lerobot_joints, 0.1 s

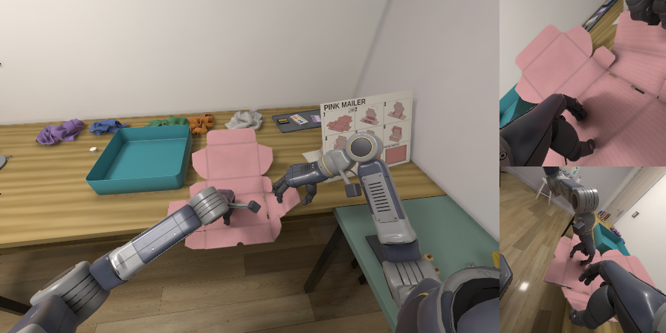R joints 52 44 -45 98 74 -101 -47, 449 -204 124, 3 8 -100, 34 94 8, 54, tips 15 12 124, 24 81 126, 7 81 125, -10 40 67, -21 39 60. L joints 18 49 -77 92 19 -77 53, 504 -16 17, 0 0 -100, -98 22 0, 44, tips 15 -18 124, 24 -77 126, 6 -76 125, -10 -40 66, -21 -39 59. Torso joints 537. Base. Head -10 43. Camera 112 -16 603, 71 -13 -69, -18 -98 0
{"right_j1.pos": 52.4, "right_j2.pos": 44.0, "right_j3.pos": -45.2, "right_j4.pos": 98.5, "right_j5.pos": 74.5, "right_j6.pos": -101.0, "right_j7.pos": -46.7, "right_grip.pos": 57, "right_thumb_x.pos": 15.1, "right_thumb_y.pos": 11.9, "right_thumb_z.pos": 124.4, "right_index_x.pos": 23.7, "right_index_y.pos": 81.3, "right_index_z.pos": 125.8, "right_middle_x.pos": 6.5, "right_middle_y.pos": 81.5, "right_middle_z.pos": 125.0, "right_ring_x.pos": -9.7, "right_ring_y.pos": 40.2, "right_ring_z.pos": 66.6, "right_little_x.pos": -21.2, "right_little_y.pos": 39.4, "right_little_z.pos": 60.1, "left_j1.pos": 17.8, "left_j2.pos": 48.5, "left_j3.pos": -77.1, "left_j4.pos": 91.7, "left_j5.pos": 18.9, "left_j6.pos": -77.4, "left_j7.pos": 52.6, "left_grip.pos": 46, "left_thumb_x.pos": 15.4, "left_thumb_y.pos": -17.6, "left_thumb_z.pos": 124.3, "left_index_x.pos": 23.5, "left_index_y.pos": -76.9, "left_index_z.pos": 125.5, "left_middle_x.pos": 6.4, "left_middle_y.pos": -76.1, "left_middle_z.pos": 125.4, "left_ring_x.pos": -9.7, "left_ring_y.pos": -40.4, "left_ring_z.pos": 65.9, "left_little_x.pos": -21.1, "left_little_y.pos": -39.4, "left_little_z.pos": 59.3, "t1.pos": 537.0, "forward.pos": 0.0, "left.pos": 0.0, "turn_left.pos": 0.0, "pan.pos": -10.4, "tilt.pos": 43.4}

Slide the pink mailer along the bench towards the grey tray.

{"right_j1.pos": 53.0, "right_j2.pos": 41.0, "right_j3.pos": -45.8, "right_j4.pos": 105.2, "right_j5.pos": 68.5, "right_j6.pos": -98.9, "right_j7.pos": -36.7, "right_grip.pos": 57, "right_thumb_x.pos": 14.9, "right_thumb_y.pos": 12.0, "right_thumb_z.pos": 124.4, "right_index_x.pos": 23.7, "right_index_y.pos": 81.4, "right_index_z.pos": 125.8, "right_middle_x.pos": 6.7, "right_middle_y.pos": 81.9, "right_middle_z.pos": 125.7, "right_ring_x.pos": -9.7, "right_ring_y.pos": 40.2, "right_ring_z.pos": 66.7, "right_little_x.pos": -21.0, "right_little_y.pos": 39.3, "right_little_z.pos": 60.2, "left_j1.pos": 17.8, "left_j2.pos": 47.7, "left_j3.pos": -77.7, "left_j4.pos": 90.3, "left_j5.pos": 19.6, "left_j6.pos": -77.1, "left_j7.pos": 52.4, "left_grip.pos": 43, "left_thumb_x.pos": 15.6, "left_thumb_y.pos": -19.3, "left_thumb_z.pos": 124.4, "left_index_x.pos": 24.5, "left_index_y.pos": -76.9, "left_index_z.pos": 125.6, "left_middle_x.pos": 6.6, "left_middle_y.pos": -71.9, "left_middle_z.pos": 127.1, "left_ring_x.pos": -9.8, "left_ring_y.pos": -40.4, "left_ring_z.pos": 66.1, "left_little_x.pos": -20.9, "left_little_y.pos": -39.4, "left_little_z.pos": 59.3, "t1.pos": 536.2, "forward.pos": -0.1, "left.pos": 0.1, "turn_left.pos": 0.0, "pan.pos": -10.5, "tilt.pos": 43.4}
